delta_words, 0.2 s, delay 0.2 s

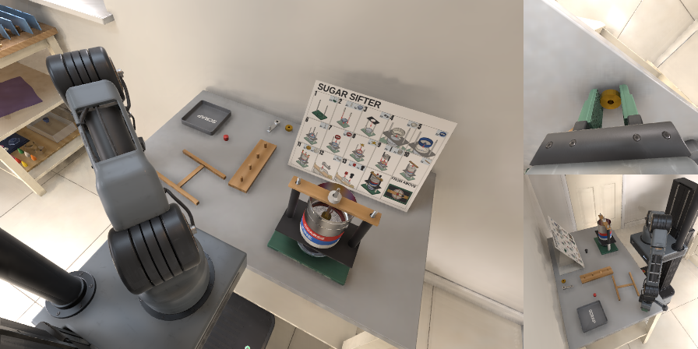R -402 726 619, 0 100 0, -31 0 95, 29. Base. Camera 741, 4 78 62, 100 -5 0

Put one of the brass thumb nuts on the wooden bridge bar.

R right 2 up 13 near 2 tipaway 0 close 29 B500500500
